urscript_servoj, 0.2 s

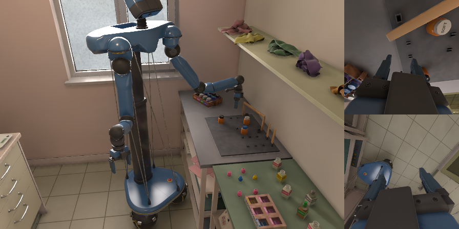R joints 45 1 116 0 -113 -45, 336 -470 992, 5 -5 -100, 0 -100 5, 94. L joints 53 28 75 0 -103 -24, 395 630 974, -1 0 -100, 48 -88 0, 54. Torso joints 800. Base. Camera 1309 -1026 1947, -61 61 -50, 71 70 -2
servoj([0.7848, 0.0248, 2.0211, 0.0022, -1.9757, -0.7841]) # right
rq_move(0) # right
servoj([0.9193, 0.4927, 1.3050, -0.0032, -1.8042, -0.4246]) # left
rq_move(108) # left
set_torso([0.800])
set_base([0.000, 0.000, 0.0000])

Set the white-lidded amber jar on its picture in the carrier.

servoj([0.8714, 0.5251, 1.2507, 0.0052, -1.7773, -0.2179]) # left
